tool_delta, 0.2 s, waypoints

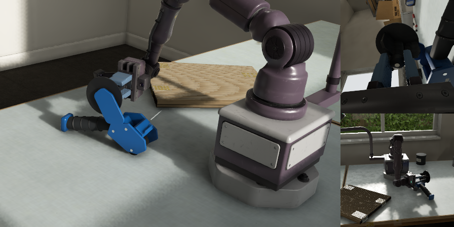R -78 478 1186, -38 0 -93, 0 100 0, 24. Camera 1346, 4 41 91, 99 -10 0

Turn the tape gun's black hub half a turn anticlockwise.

R500500500500500500477
